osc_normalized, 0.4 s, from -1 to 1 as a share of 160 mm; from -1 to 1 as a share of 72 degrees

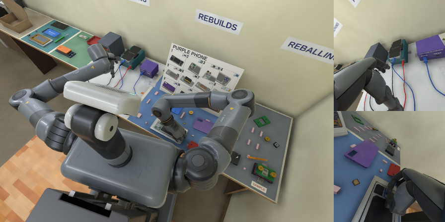R 318 -117 13, -1 -1 -100, -40 -92 1, 0, tips 17 39 107, 24 50 108, 6 44 69, -13 41 62. L 580 360 142, -1 0 -100, -93 -37 1, 96, tips 17 13 122, 29 -106 123, 6 -107 125, -18 -107 121. Base. Camera -36 -150 843, 51 14 -85, 28 -96 1

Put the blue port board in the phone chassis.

[0.001, -0.004, 0.045, 0.000, 0.000, 0.000, 0.87, -0.001, -0.056, 0.005, 0.007, 0.082, 0.000, 0.000, 0.000, 0.037, -0.001, -0.005, 0.032, 0.000, 0.000, 0.000, 0.000, 0.000, 0.000, -1.00, 0.000, 0.000, 0.000, 0.000, 0.000, 0.000, 0.000, 0.000, 0.000, 0.000, 0.000, 0.000, 0.000, 0.000, 0.000]
